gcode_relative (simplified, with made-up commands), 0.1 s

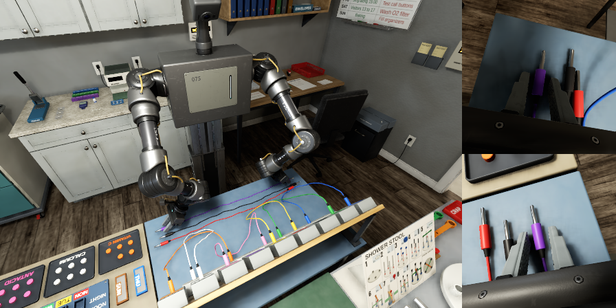R 300 -327 16, 3 -64 -77, -100 -4 0, 27. L 249 374 17, -3 64 -77, 100 6 1, 27. Base. Camera 952 -230 944, -72 27 -64, 36 93 -1

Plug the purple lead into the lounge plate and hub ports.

T1 G91 G1 X0.0 Y0.0 Z0.0 A0.0 B0.0 C0.0 S0.0
T2 G91 G1 X0.0 Y0.0 Z0.0 A0.0 B0.0 C0.0 S0.0
